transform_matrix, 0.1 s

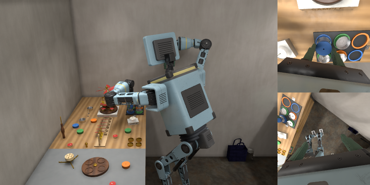R 341 -265 1187, 0 0 -100, 0 -100 0, 110. L 475 118 882, 0 1 -100, 49 -87 -1, 51. Base. Camera -978 1347 1779, 68 -63 -38, -69 -73 -3
right matrix: 1.000 0.000 -0.001 0.341 0.000 -1.000 0.002 -0.265 -0.001 -0.002 -1.000 1.187; gripper: 0.110
left matrix: 0.869 0.494 -0.003 0.475 0.494 -0.869 0.006 0.118 0.000 -0.007 -1.000 0.882; gripper: 0.051
base: 0.000 0.000 0.000

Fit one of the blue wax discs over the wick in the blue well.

left matrix: 0.869 0.494 -0.004 0.475 0.494 -0.869 0.006 0.118 0.000 -0.008 -1.000 0.866; gripper: 0.048
